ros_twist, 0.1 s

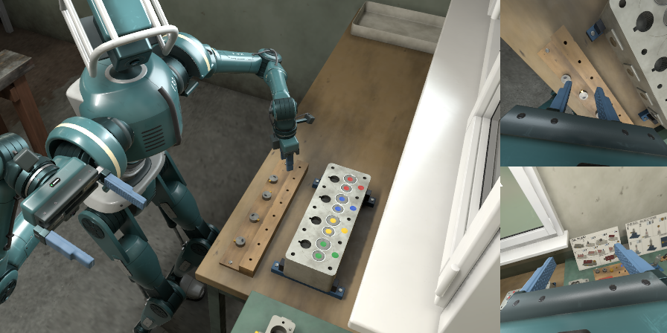R 344 -451 588, 96 -5 -27, -6 -100 -2, 110. L 393 231 141, 10 5 -99, 64 -76 3, 44. Base. Camera 688 -745 1142, -28 64 -71, 91 42 2

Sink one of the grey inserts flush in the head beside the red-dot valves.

right_twist: {linear: {x: 0.000, y: 0.000, z: 0.000}, angular: {x: 0.00, y: 0.00, z: 0.00}}
right_gripper: {position: 0.110}
left_twist: {linear: {x: -0.108, y: 0.048, z: -0.141}, angular: {x: -0.15, y: 0.15, z: 1.06}}
left_gripper: {position: 0.044}
cmd_vel: {linear: {x: 0.000, y: 0.000}, angular: {z: 0.00}}
